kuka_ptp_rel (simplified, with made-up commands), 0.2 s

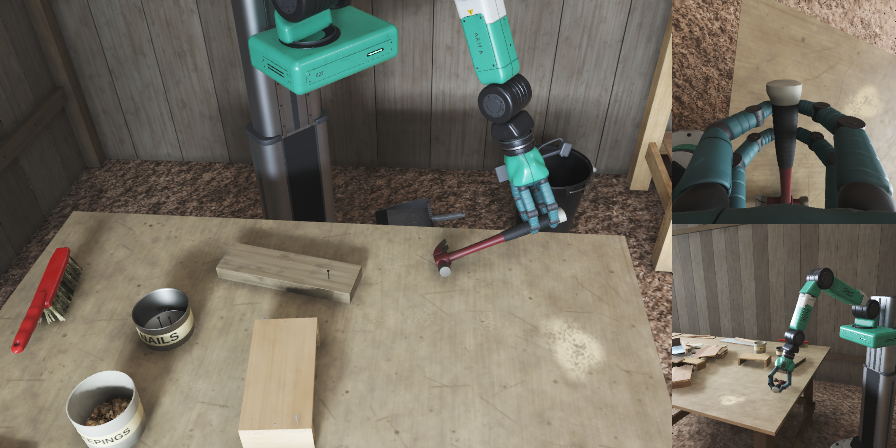R joints -9 59 98 -3 -1 44, 658 100 86, 40 7 -91, 79 -53 31, 22, tips 18 -17 146, 18 21 146, -18 19 146, -18 -17 146. Torso joints 862. Camera 1239 -734 896, -65 42 -64, 59 81 -7

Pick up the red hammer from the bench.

PTP_REL {A1 1.58, A2 -3.06, A3 9.43, A4 0.10, A5 -16.16, A6 3.19}
GRIP(7.2)
